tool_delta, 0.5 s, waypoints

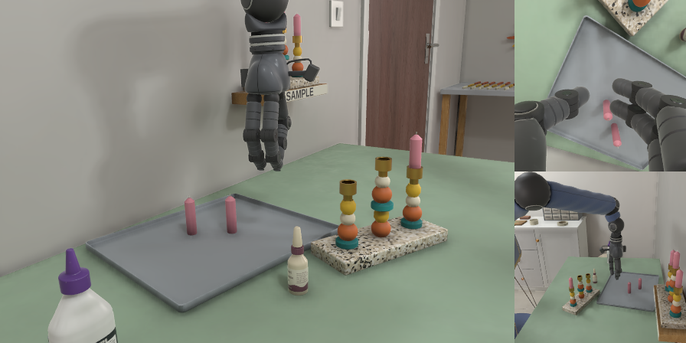R 21 191 780, 2 100 -1, -35 0 -94, 27, tips 0 -25 177, 15 24 178, -15 24 178. Base. Camera 343, -1 27 96, 100 4 0

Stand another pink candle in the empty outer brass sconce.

R420518564500499500501t500501499i500500500m500501501 B500500500
